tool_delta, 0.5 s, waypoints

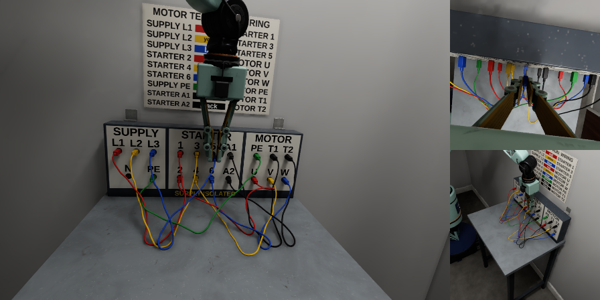R -18 169 628, -2 99 14, 99 0 12, 12. Base. Camera 337, 2 24 97, 100 -7 0

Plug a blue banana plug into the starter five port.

R512498501500500500488 B500500500
